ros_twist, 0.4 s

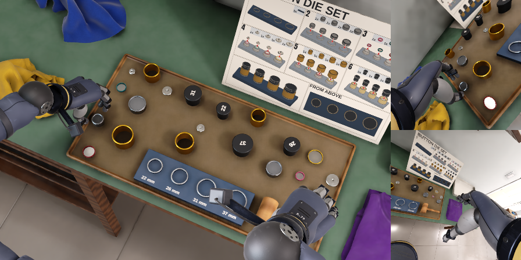R 433 8 393, 0 0 -100, 100 0 0, 96, tips 15 -12 123, 21 106 124, 4 106 125, -13 107 122, -28 104 102. L 441 545 68, -1 0 -100, -100 8 0, 39, tips 15 -20 124, 23 -74 126, 6 -74 126, -10 -40 66, -22 -40 60. Camera 147 -38 1321, 31 27 -91, 65 -76 0

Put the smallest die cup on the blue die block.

right_twist: {linear: {x: 0.000, y: -0.007, z: 0.006}, angular: {x: 0.00, y: 0.00, z: 0.00}}
right_gripper: {position: 0.096}
right_thumb: {thumb_x: 0.000, thumb_y: 0.000, thumb_z: 0.000}
right_index: {index_x: 0.000, index_y: 0.000, index_z: 0.000}
right_middle: {middle_x: 0.000, middle_y: 0.000, middle_z: 0.000}
right_ring: {ring_x: 0.000, ring_y: 0.000, ring_z: 0.000}
right_little: {little_x: 0.000, little_y: 0.000, little_z: 0.000}
left_twist: {linear: {x: 0.001, y: 0.000, z: -0.048}, angular: {x: 0.00, y: 0.00, z: -0.01}}
left_gripper: {position: 0.039}
left_thumb: {thumb_x: 0.000, thumb_y: 0.000, thumb_z: 0.000}
left_index: {index_x: 0.000, index_y: 0.000, index_z: 0.000}
left_middle: {middle_x: 0.000, middle_y: 0.000, middle_z: 0.000}
left_ring: {ring_x: 0.000, ring_y: 0.000, ring_z: 0.000}
left_little: {little_x: 0.000, little_y: 0.000, little_z: 0.000}
